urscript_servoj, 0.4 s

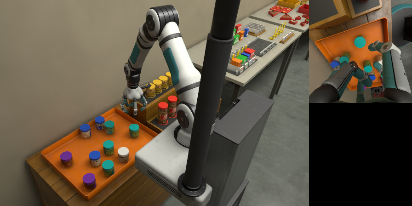R joints 19 39 110 0 31 -126, 534 -160 222, 1 -1 -100, -31 95 -1, 63, tips 0 28 100, 43 -14 147, 26 37 147, -26 37 146, -43 -14 147. Torso joints 781. Base. Camera -276 656 1141, 50 -62 -61, -76 -65 4
servoj([0.3250, 0.6780, 1.9130, -0.0067, 0.5417, -2.2045])
rq_move(154)
set_thumb([0.000, 0.028, 0.100])
set_index([0.043, -0.014, 0.147])
set_middle([0.026, 0.037, 0.147])
set_ring([-0.026, 0.037, 0.146])
set_little([-0.043, -0.014, 0.147])
set_torso([0.781])
set_base([0.000, 0.000, 0.0000])

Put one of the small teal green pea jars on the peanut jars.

servoj([0.1496, 0.6605, 2.0687, 0.0062, 0.4069, -2.3045])
set_middle([0.026, 0.037, 0.146])
set_base([0.000, 0.000, 0.0001])
